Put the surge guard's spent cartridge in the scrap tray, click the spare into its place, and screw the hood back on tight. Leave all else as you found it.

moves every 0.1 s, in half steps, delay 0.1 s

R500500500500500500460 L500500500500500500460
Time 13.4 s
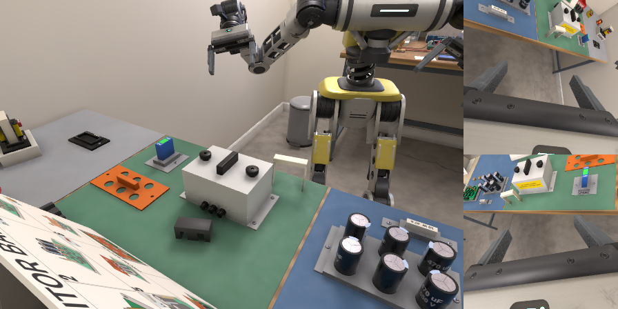C533 R499555446499560420404521518110e526572535 L613553396424559471440457568110e710566425

R510506490500498500460 L504500496490508490460
R525514475500496498460 L508502492471522475460
R542522454500494494475 L511504485458536464468
R557530437500494492500 L513506483452544456500
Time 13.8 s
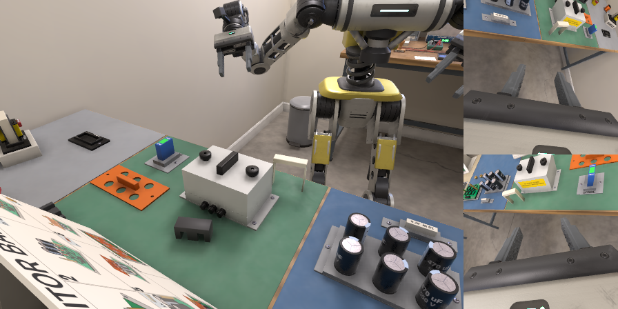C533 R503557442501560420404522516052e526573534 L614554395429564470444474579039e710563423

R565536429500492492500 L515506483450548454500
R569538427498490492500 L515504483452550452500
R571534425500490494500 L515504483456554452500
R571528425502492496500 L513502483458556452500
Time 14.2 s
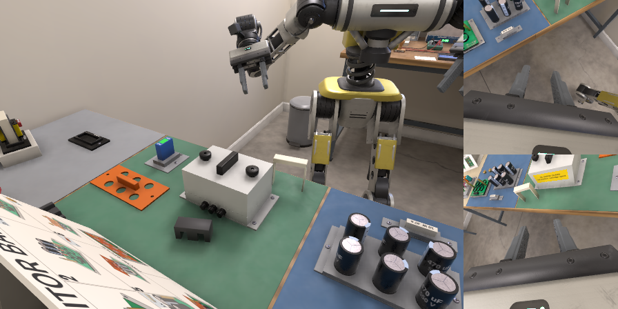C533 R517565427510560420405528509045e523574530 L617555392442576469477522595038e710554416

R571518425508494498500 L515502483462556452500
R573506427514496501500 L515504483466556453500
R561496439518498505500 L513504485472552459500
R544488458518500507500e424436403 L510502490481540469500
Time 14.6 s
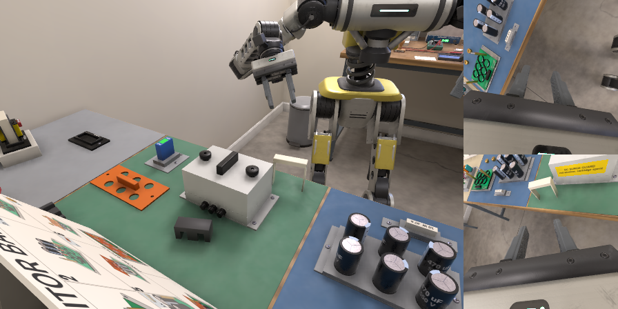C533 R533569411513566426404528507045e510571514 L621556388458585468528546584038e707545410

R533484469516500507500e440434413 L508500492485530477500
R527484473516502507500e458444414 L508500494487528479500
R525484473516502509500e484468405 L508502492489528478500
R525478475519502511500 L508502492489530476500
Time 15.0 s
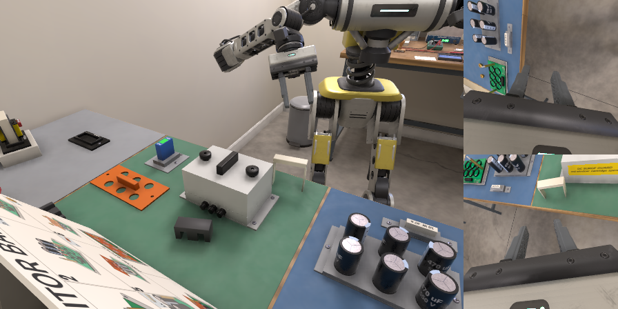C533 R540565404508575435403521512045e497558493 L622556386466588467556547568038e705541408

R527472477521502511500 L508500492489534474500
R527470477521502513500 L508500492489536474500
R527470479521504513500 L510502492489536472500
R523470481519504511500e526466409 L510500490489538470500e492472490
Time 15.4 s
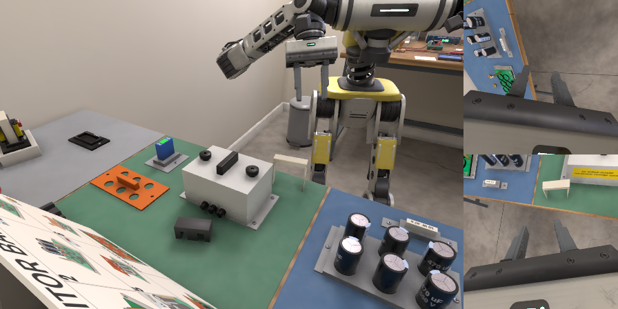C533 R546560399500585447402509516045e501556469 L624556384475591467580538547038e703537406

R517474485514502509500e515460437 L508500490491534474500e496464492
R508486494508500506500e507476470 L504500496495520486500e500476496
L502500500500506496500
hold
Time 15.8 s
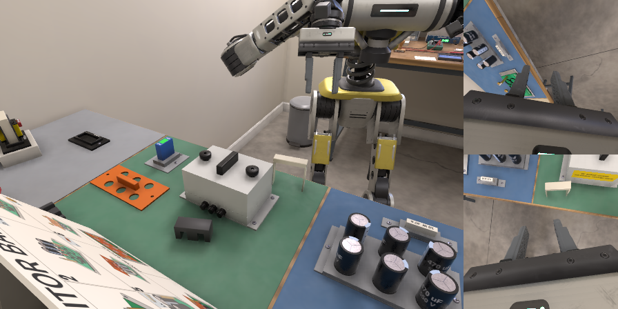C533 R549556397494589455402502518045e505550454 L626556383483593467592527528038e702531405

hold
B500500499
B500500494
B500500486
B500500477
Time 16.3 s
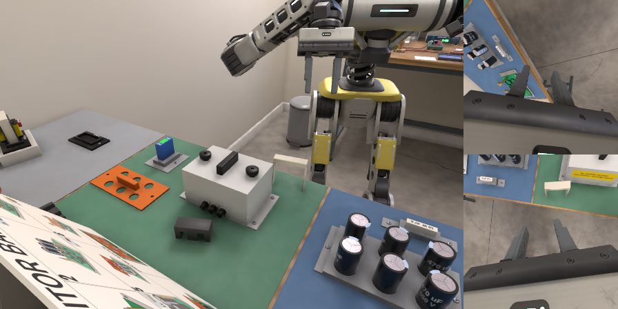C533 R549556397494589455402502518045e505550455 L625556383482593467592527528038e702531404

R498500500 L498500500 B500500469
B500500461
R498500502500502500500 B500500454
B500500447
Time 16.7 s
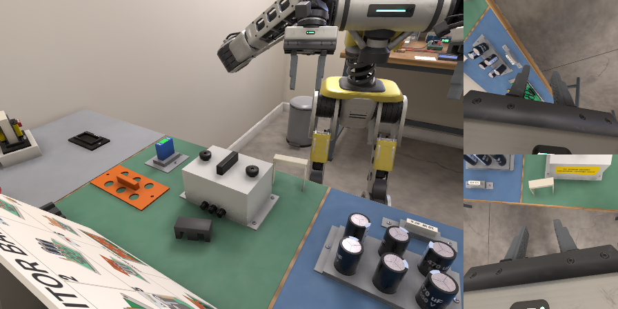C533 R538556405489589456404502529045e500550470 L613556383479593469595527518038e689531394

B500500441
L498500500 B500500435
B500500430
B500500426
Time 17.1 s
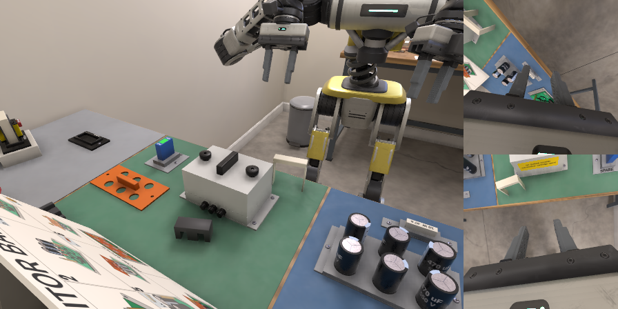C533 R525556420481589458410502544045e498550487 L595556385474593473596527502038e674531385

B500500423
B500500421
B500500419
B500500418
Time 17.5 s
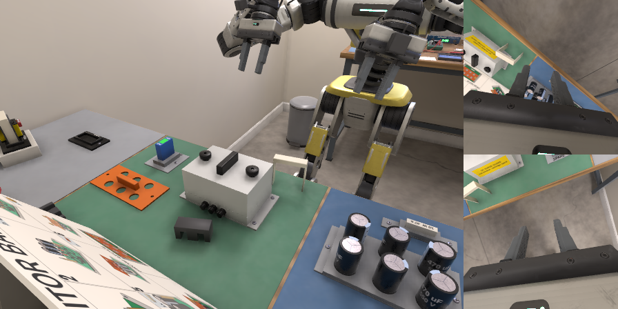C533 R510556444472589464423502564045e500550515 L570556394469593480594527480038e647531376

R500500502 B500500419
B500500420
R500500500 B500500422
B500500424
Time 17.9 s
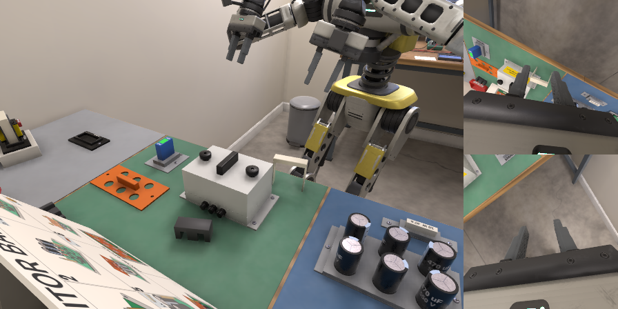C533 R501556473464589472441502581045e509550545 L546556410465593488586527457038e617531372

B500500428
B500500432
B500500438
B500500444
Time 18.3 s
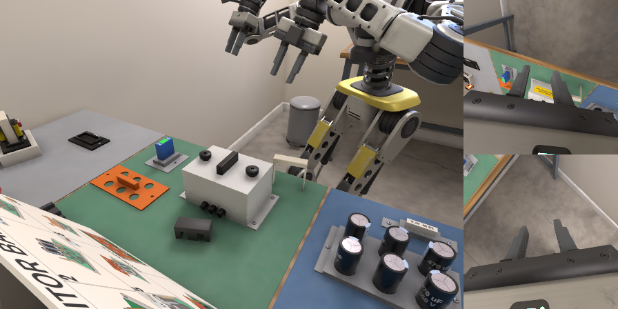C533 R499556499459589480461502592045e522550568 L529556428463593496575527439038e590531376

B500500450
R500500498 B500500457
B500500464
B500500472
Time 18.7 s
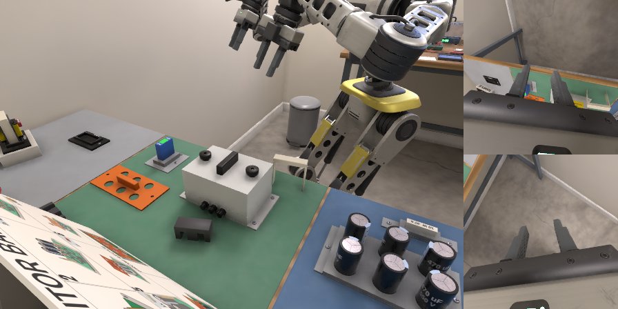C533 R501556518456589487475502597045e535550582 L520556443463593502564527428038e572531382

L502500498 B500500481
B500500489
R500500498 B501500496
B507500500
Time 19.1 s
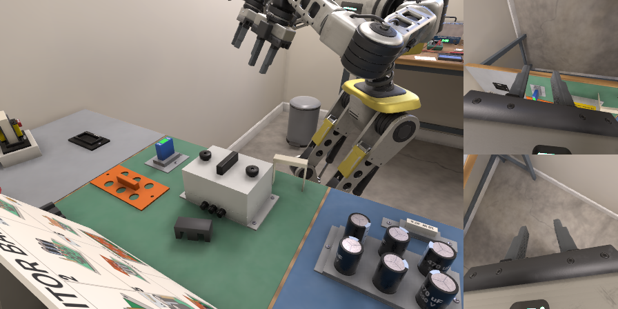C533 R503556525456589490482502598045e541550587 L517556449463593504559527424038e565531385

B516500501
B526500500
B535500499
L498500498 B543500498
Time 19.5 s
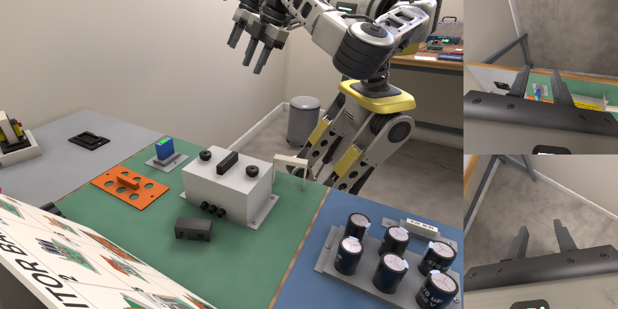C533 R497556524455589490482502598045e534550586 L511556448463593504559527424038e559531384

B550500498
B556500498
B561500498
B565500498
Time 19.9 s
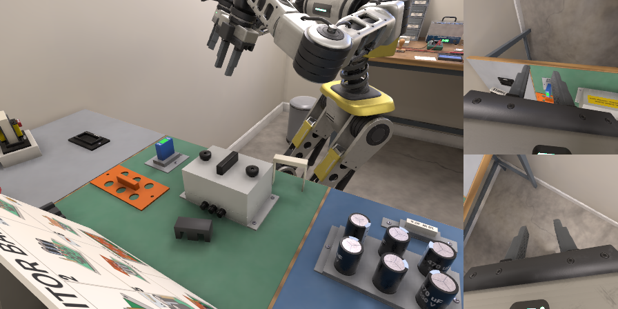C533 R476556521455589490482502598045e514550583 L490556444463593505559527424038e538531380

B568500499
B568500499
B568500498
B566500498
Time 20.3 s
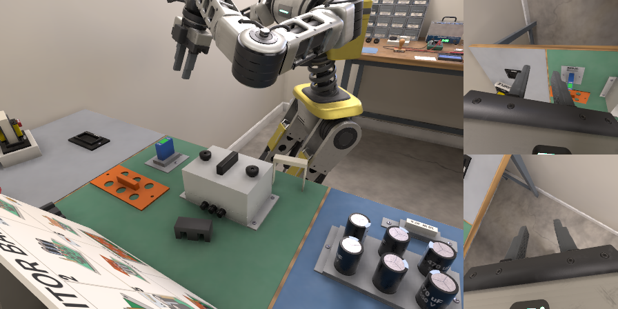C533 R447556516456589490483502598045e485550578 L461556440463593505559527424038e508531375

B563500498
B558499498
B553499499
B547500499
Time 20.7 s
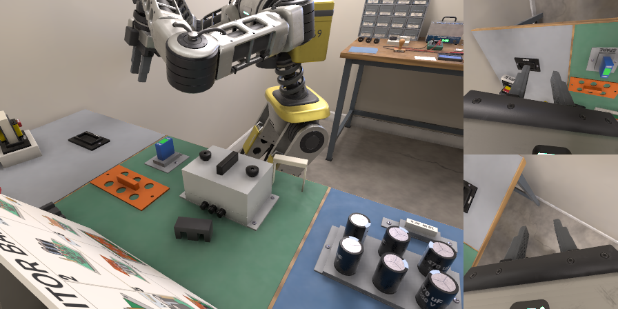C533 R419556512456589491483502599045e458550574 L433556436463593505558527423038e480531371

B539501499
B530500499
R502498500 B521500499
B512500500
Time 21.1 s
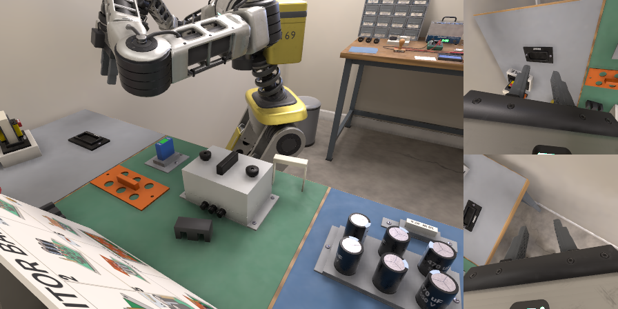C533 R402556510456589491484502599045e441550571 L415556433463593505558527423038e462531369

B504500501
B501500506
B501500514
B502500524
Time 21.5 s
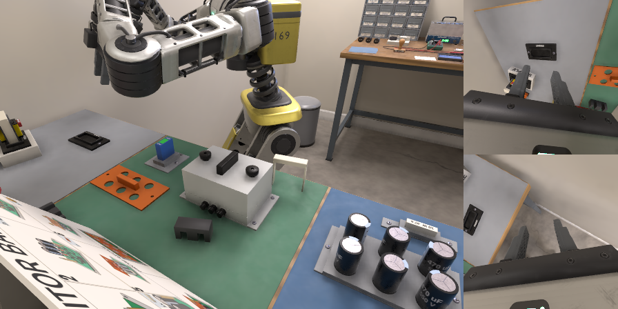C533 R399556509455589490483502599045e437550570 L413556432463593505558527424038e460531368

R498500498500498500500 B502500532
R500500498 B503500539
B503500547
L500500498 B504500554
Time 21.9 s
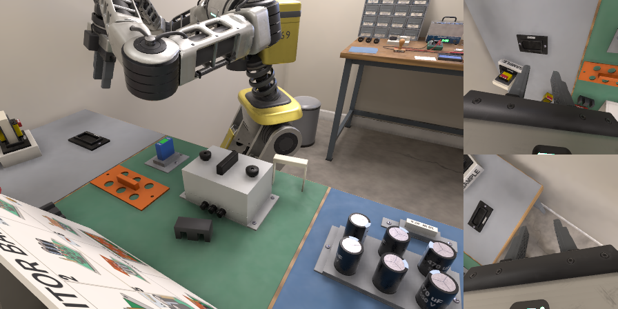C533 R396556498457589486473502596045e428550562 L416556423463593501565527429038e469531363

B504500560
B504500565
B505500570
R500500498 L502500500500498500500 B505501574
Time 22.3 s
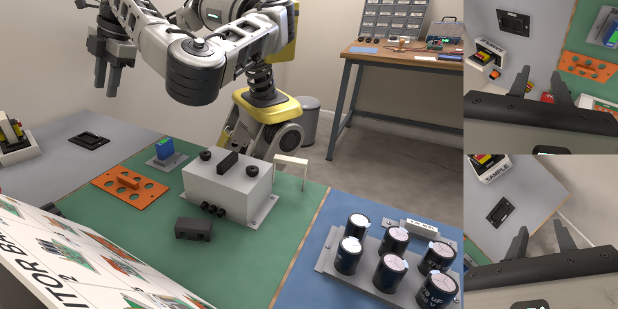C533 R392556475460589478456502590045e413550545 L426556405463593495577527442038e489531356

R500500498 B505501578
B505500580
B505500581
B505500581
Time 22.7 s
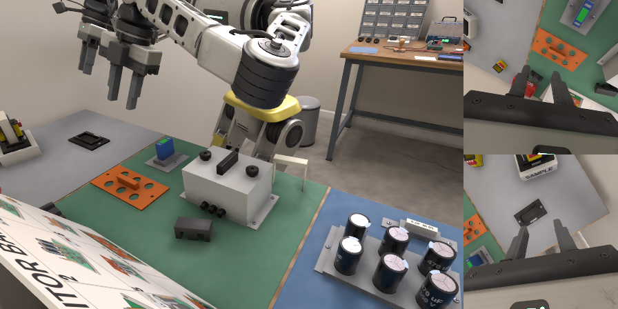C533 R394556445466589470437502577045e398550518 L443556386465593486589527462038e516531352

B506501581
B506501580
B505500578
L500500500 B504500575
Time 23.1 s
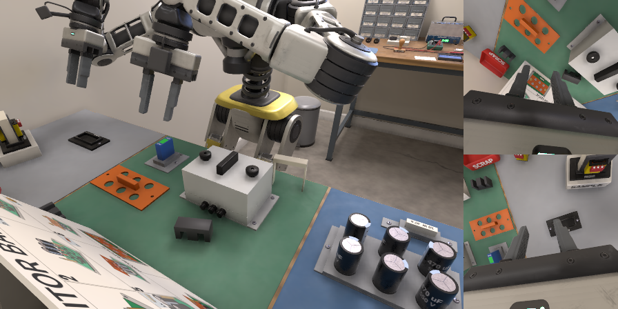C533 R403556416475589462420502559045e389550487 L466556370470593478595527485038e544531355

L500500500 B504500571
B505500566
B504500560
B504501554
